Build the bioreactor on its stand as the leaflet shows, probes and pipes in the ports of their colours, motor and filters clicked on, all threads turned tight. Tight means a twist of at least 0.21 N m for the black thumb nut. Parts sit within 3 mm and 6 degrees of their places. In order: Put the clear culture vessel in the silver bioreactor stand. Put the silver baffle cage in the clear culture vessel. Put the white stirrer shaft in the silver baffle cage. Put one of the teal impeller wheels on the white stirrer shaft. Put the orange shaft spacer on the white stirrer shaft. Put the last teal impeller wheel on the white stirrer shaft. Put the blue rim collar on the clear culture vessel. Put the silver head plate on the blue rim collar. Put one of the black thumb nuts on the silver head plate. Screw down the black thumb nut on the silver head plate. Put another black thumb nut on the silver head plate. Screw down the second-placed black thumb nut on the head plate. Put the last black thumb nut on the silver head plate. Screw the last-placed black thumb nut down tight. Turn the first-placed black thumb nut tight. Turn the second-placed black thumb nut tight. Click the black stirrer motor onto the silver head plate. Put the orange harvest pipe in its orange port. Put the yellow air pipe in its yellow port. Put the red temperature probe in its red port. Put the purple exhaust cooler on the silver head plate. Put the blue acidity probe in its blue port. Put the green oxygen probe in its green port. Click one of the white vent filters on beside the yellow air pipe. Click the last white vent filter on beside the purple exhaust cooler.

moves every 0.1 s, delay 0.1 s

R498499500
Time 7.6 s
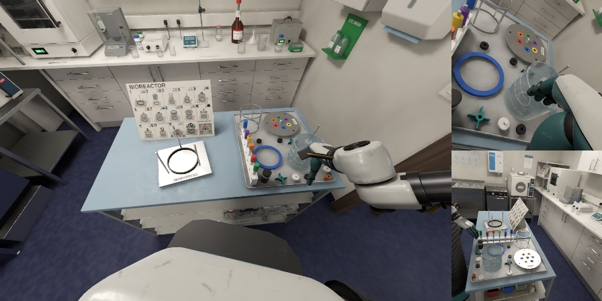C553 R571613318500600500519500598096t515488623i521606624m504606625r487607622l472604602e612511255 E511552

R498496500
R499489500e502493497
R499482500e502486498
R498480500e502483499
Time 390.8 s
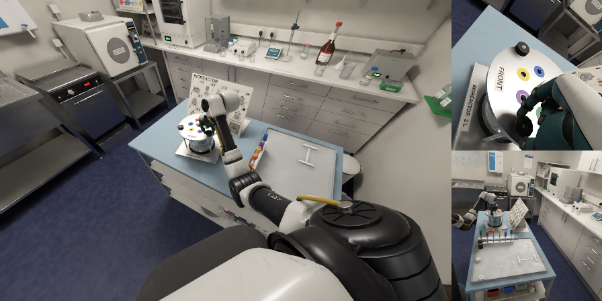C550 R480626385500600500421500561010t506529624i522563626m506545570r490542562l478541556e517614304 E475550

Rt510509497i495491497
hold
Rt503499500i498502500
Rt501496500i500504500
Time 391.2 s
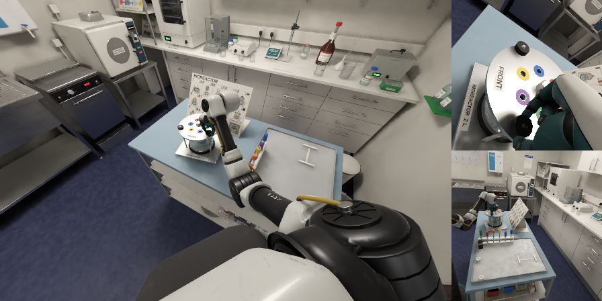C550 R480626385500600500421500561014t513526624i515565625m506545570r490542562l478541556e517614304 E475550

Rt499497500i501504500
Rt494499500i507501500
Rt488503500i512497500
Rt485507500i514493500
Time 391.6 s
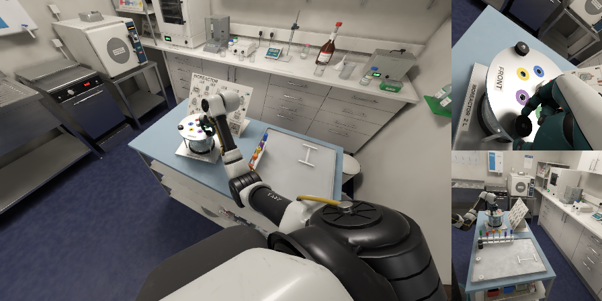C550 R480626385500600500421500561019t510523624i520569625m506545570r490542562l478541556e517614304 E475550

Rt489508500i510492500
Rt497509500i503492499
Rt505510499i496491498
Rt508510499i493490497
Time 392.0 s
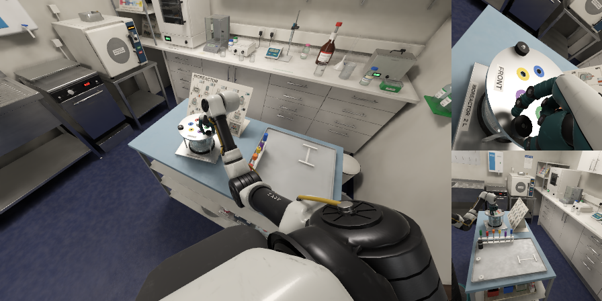C550 R480626385500600500421500561005t498532624i532560625m506545570r490542562l478541556e517614304 E475550

Rt509506500i494492498
Rt509505500
Rt510505499i495493497
Rt511505499i494493497
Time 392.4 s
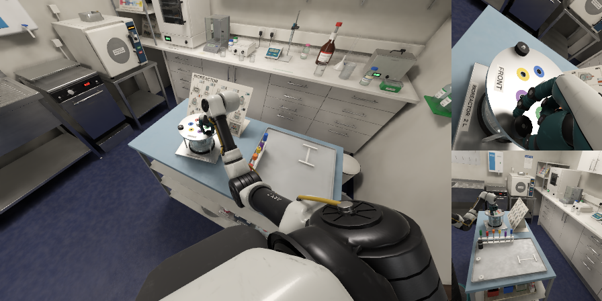C550 R480626385500600500421500561005t500533624i529560626m506545570r490542562l478541556e517614304 E475550

Rt512505499i493493497
Rt512506498i493493497
Rt512507498i493492497
Rt511509498i494491497
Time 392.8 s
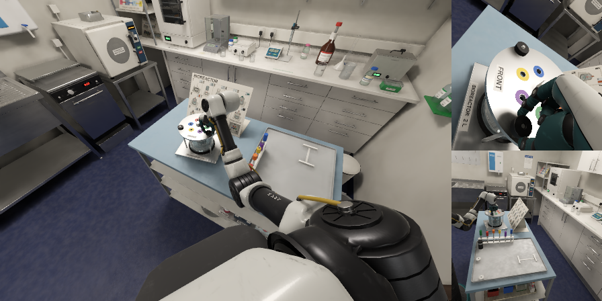C550 R480626385500600500421500561011t507528624i521564626m506545570r490542562l478541556e517614304 E475550

hold
Rt504499500i498500500
Rt502496499i499503499
Rt501495499i500503499
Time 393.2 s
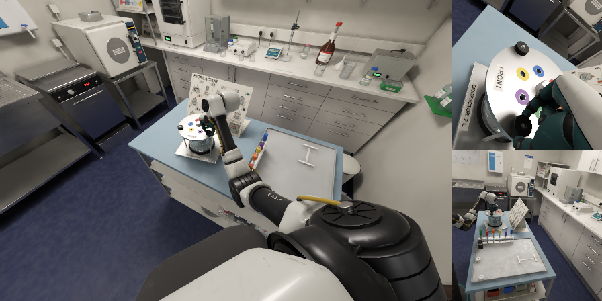C550 R480626385500600500421500561015t513526624i515567626m506545570r490542562l478541556e517614304 E475550

Rt497497500i504502500
Rt490501500i510499500
Rt485506500i514495500
Rt486509500i513492500
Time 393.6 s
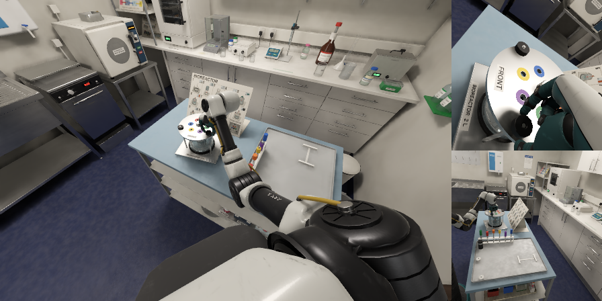C550 R480626385500600500421500561018t507523624i523568625m506545570r490542562l478541556e517614304 E475550

Rt494509500i506492500
Rt502509500i498491499
Rt508510499i494490497
Rt509506500i494491498
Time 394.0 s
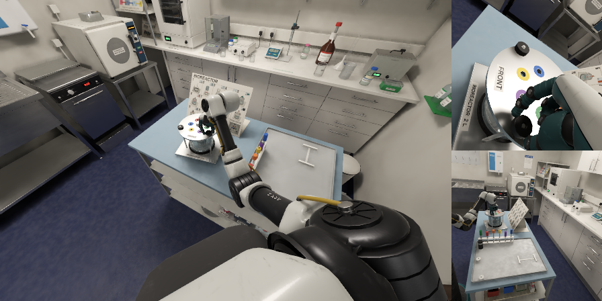C550 R480626385500600500421500561004t499534624i531560625m506545570r490542562l478541556e517614304 E475550

Rt509505500i495492498
Rt509505500i495493498
Rt509505499i494493497
Rt510505498i493493496
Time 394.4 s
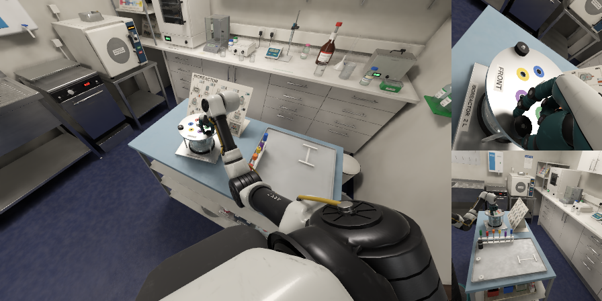C550 R480626385500600500421500561006t502532625i528561626m506545570r490542562l478541556e517614304 E475550

Rt511506498i493493497
Rt511507498i493492497
Rt510508498i494491497
Rt509509497i495491497
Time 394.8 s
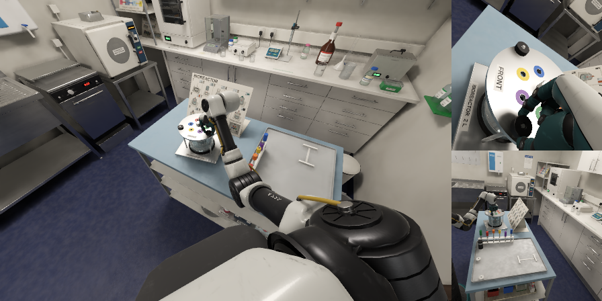C550 R480626385500600500421500561012t509528624i520564626m506545570r490542562l478541556e517614304 E475550

Rt504499499i496500499
R499498498t502497500i498502500
Rt501495500i500504500
Rt499497500i503503500
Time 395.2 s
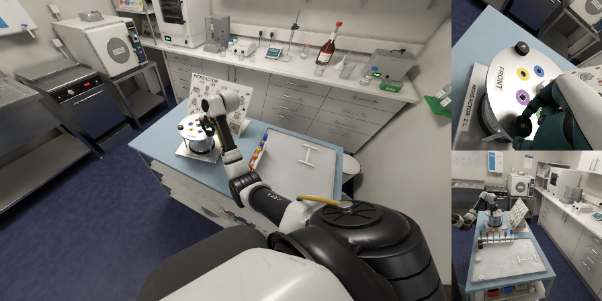C550 R480626385500600500421500561016t513525624i515567625m506545570r490542562l478541556e517614304 E475550

Rt493499500i508501500
Rt487504500i513496500
Rt485508500i514493500
Rt490509500i508492500
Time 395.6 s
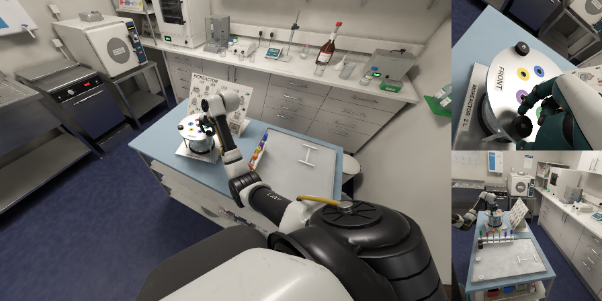C550 R480626385500600500421500561016t504525624i526567626m506545570r490542562l478541556e517614304 E475550

Rt499509500i501492499
Rt506510499i495490498
Rt509510499i494490497
Rt508505500i495493498
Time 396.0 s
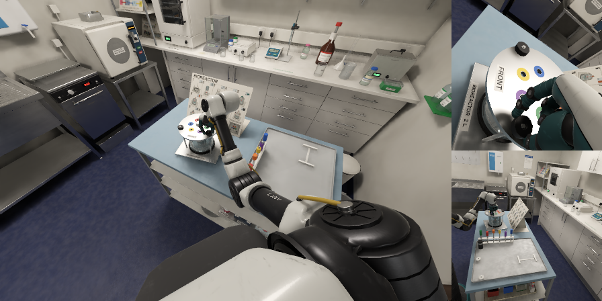C550 R480626385500600500421500561002t500534624i530558625m506545570r490542562l478541556e517614304 E475550

Rt508504500i495494498
Rt509504499i494494497
Rt510505498i494494497
Rt511505498i494494497
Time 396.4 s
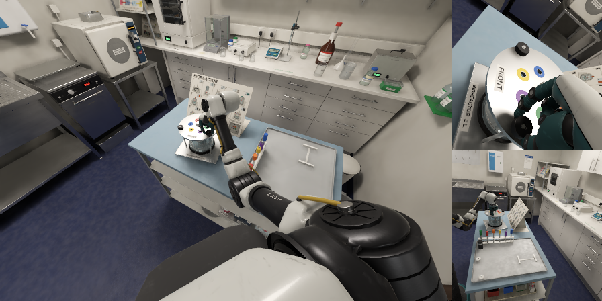C550 R480626385500600500421500561006t502531624i526561625m506545570r490542562l478541556e517614304 E475550

Rt512506498i494493497
Rt511508498i493493497
Rt510509497
Rt509510497i497491497
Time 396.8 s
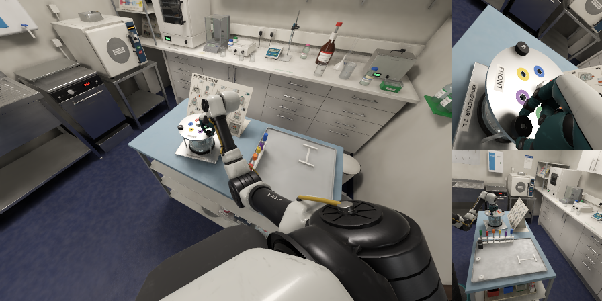C550 R480626385500600500421500561012t510527624i518564625m506545570r490542562l478541556e517614304 E475550

Rt503499500i498501500
Rt502496500i499504500
Rt500496500i500505500
Rt495498500i505502500
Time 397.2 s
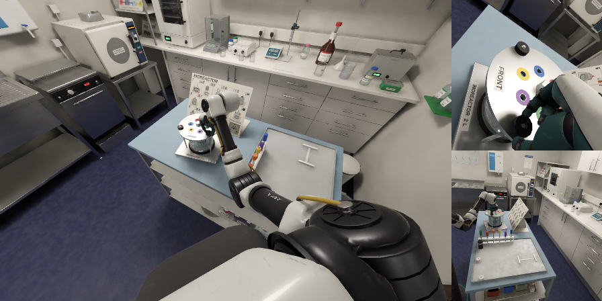C550 R480626385500600500421500561017t514524624i515567625m506545570r490542562l478541556e517614304 E475550

Rt488502500i511498500
Rt485506500i514494500
Rt488508500i512492500
Rt496509499i505492499
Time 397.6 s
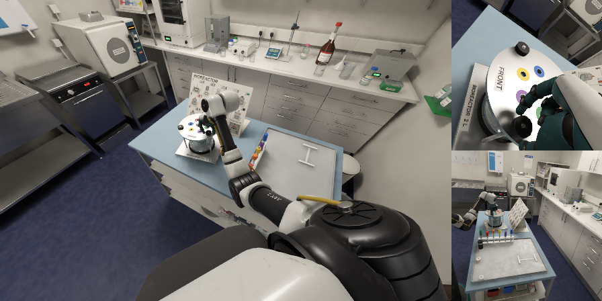C550 R480626385500600500421500561014t500526624i529565625m506545570r490542562l478541556e517614304 E475550

Rt503510499i497491498
Rt508510499i493490497
Rt509506500i494493498
hold
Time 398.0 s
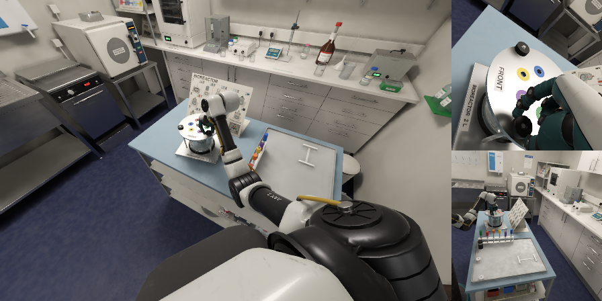C550 R480626385500600500421500561003t499534624i529559625m506545570r490542562l478541556e517614304 E475550

Rt509505500i495494498
Rt510505499i495494497
Rt511505498i494494497
Rt512506498i493494497
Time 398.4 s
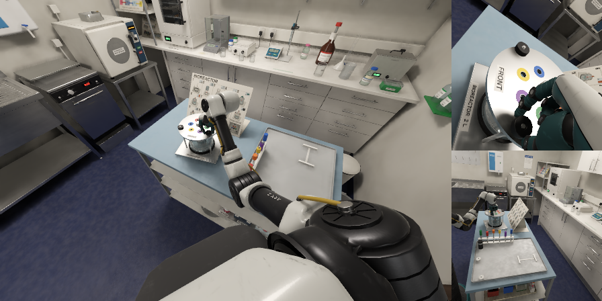C550 R480626385500600500421500561007t502531624i526561625m506545570r490542562l478541556e517614304 E475550

Rt512507498i493493497
Rt511508498i494492498
Rt510510498i496491498
Rt505500500i497500500
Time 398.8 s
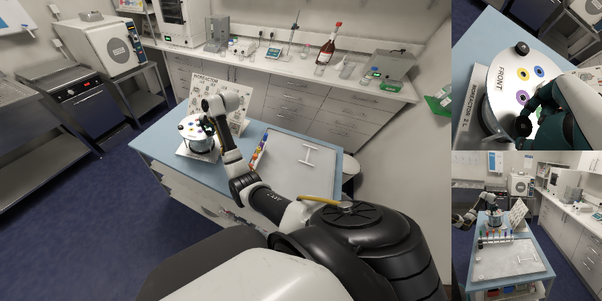C550 R480626385500600500421500561013t510526624i517565625m506545570r490542562l478541556e517614304 E475550

Rt503498500i499503500
Rt502496499i500504499
R499499498t498497499i503503499
Rt491500500i508500500
